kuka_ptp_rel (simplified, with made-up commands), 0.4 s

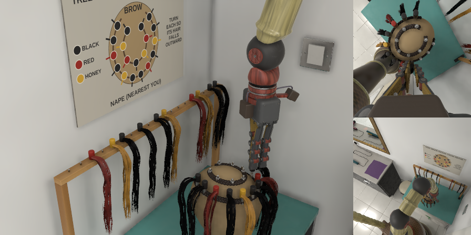R joints -1 21 46 97 -1 16 -62, 488 12 998, -1 0 -100, 90 -43 0, 12. Torso joints 477. Base. Camera 15 746 1543, 64 -62 -45, -70 -72 0

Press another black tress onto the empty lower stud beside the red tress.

PTP_REL {A1 0.00, A2 0.65, A3 0.12, A4 -0.48, A5 -0.04, A6 -0.24, A7 0.04}
GRIP(0.1)
